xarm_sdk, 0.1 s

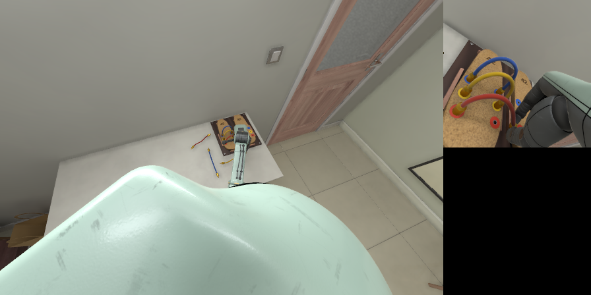R 566 332 886, 17 -4 -98, 75 65 11, 0, tips 19 42 149, 21 70 150, 8 54 76, -13 51 67. Base. Head 43 60. Camera 79 45 1721, 37 34 -87, 68 -74 0
arm.set_servo_cartesian([566.1, 332.4, 885.7, 173.8, 8.2, 130.1])
arm.set_gripper_position(3)
arm.move_thumb(18.9, 42.3, 148.7)
arm.move_index(21.4, 69.8, 150.4)
arm.move_middle(8.3, 53.9, 76.0)
arm.move_ring(-13.4, 50.9, 67.3)
base.move(0.0, 0.0, 0.0)
head.move(42.5, 60.1)

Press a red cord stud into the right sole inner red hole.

arm.set_servo_cartesian([564.2, 335.0, 894.4, 173.8, -2.3, 124.0])
arm.set_gripper_position(0)
arm.move_thumb(21.9, 62.0, 142.4)
arm.move_index(24.3, 51.0, 142.8)
arm.move_middle(8.3, 53.8, 75.9)
arm.move_ring(-13.3, 51.0, 67.2)
